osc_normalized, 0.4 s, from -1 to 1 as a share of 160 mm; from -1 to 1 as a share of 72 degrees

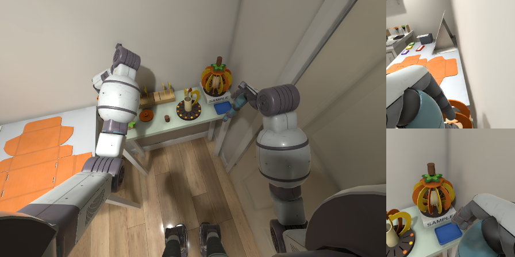R 537 -196 211, 12 46 -88, 88 -46 -12, 119, tips 21 -14 152, 30 130 154, 6 130 155. L 727 385 154, 29 22 -93, 44 -90 -7, 0, tips 21 -43 153, 24 -73 155, 9 -54 92. Base. Camera 115 -4 758, 51 -3 -86, -6 -100 0

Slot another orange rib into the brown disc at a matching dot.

[0.000, 0.000, 0.000, 0.000, 0.000, 0.000, -1.00, 0.000, 0.000, 0.000, 0.000, 0.000, 0.000, 0.000, 0.000, 0.000, 0.001, 0.003, -0.132, 0.000, -0.006, 0.000, 0.99, 0.000, 0.000, 0.000, 0.000, 0.000, 0.000, 0.000, 0.000, 0.000, 0.000, 0.000, 0.000]
